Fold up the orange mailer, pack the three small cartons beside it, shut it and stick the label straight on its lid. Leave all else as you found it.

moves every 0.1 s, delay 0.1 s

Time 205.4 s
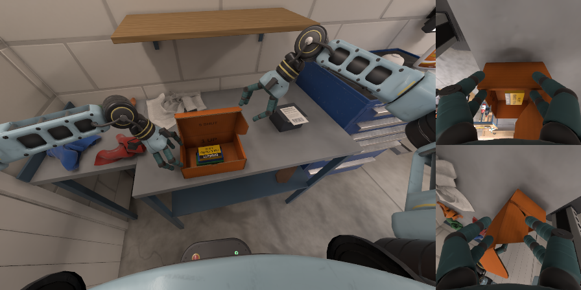C552 R527579351447585496563537432053t518465630i519535631m481535631r481465631e603543294 L462606323539592505485500599075t519546631i519454631m481454631r481546631e384548269 E494552

R473504494502498502500
R482503489504498504500
R492505485506497506500
R499507483507496506500
R501509482508494506500
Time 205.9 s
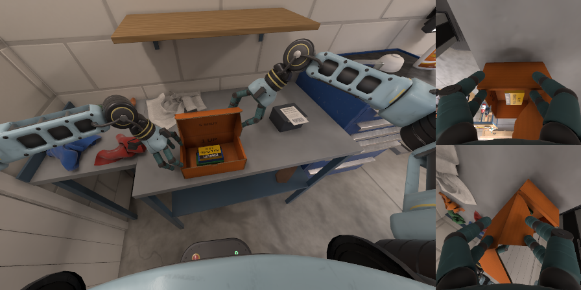C552 R519582347442582500563545437053t518465630i519535631m481535631r481465631e603545294 L462606323539592506485500599075t519546631i519454631m481454631r481546631e385548269 E494552

R502511482508493506500
R502512482507492506500
R502509488505494504500
hold
Rr500502500
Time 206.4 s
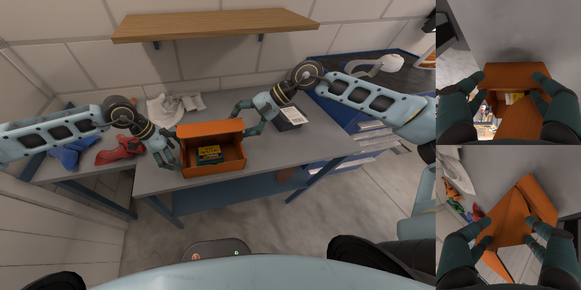C552 R519585340436576502565556448053t518465630i519535631m481535631r481463631e610549287 L462606323539592506485500599075t519546631i519454631m481454631r481546631e384548269 E494552

Rr500503500 Lm500502501
Lr500499501
R500501498501500500500r500504500
R501506493507500501500
R502509488512500501500
R502507487507501496500r500505500
